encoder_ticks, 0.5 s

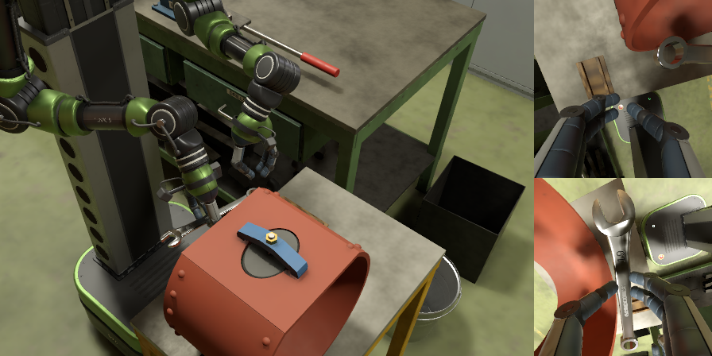R joints -25 -18 121 -26 -69 -136, 397 -119 232, 4 5 -100, -96 28 -3, 14, tips 0 -15 144, 12 16 146, -12 16 147. L joints -16 -13 114 41 -94 87, 378 56 219, 16 -6 -98, -37 -93 0, 9, tips 0 14 145, 12 -13 147, -12 -13 147. Torso joints 742. Base. Camera 980 -627 1169, -44 52 -73, 76 65 1
1764,1843,3419,1755,1261,506,14,0,-15,144,12,16,146,-12,16,147,1861,1905,3343,2512,977,3036,9,0,14,145,12,-13,147,-12,-13,147,742,0,0,2048

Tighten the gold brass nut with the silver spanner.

1711,1973,3564,1661,993,491,0,0,9,131,12,-6,136,-12,-8,136,1862,1906,3342,2512,976,3036,9,0,14,146,12,-12,146,-12,-13,147,742,0,0,2048
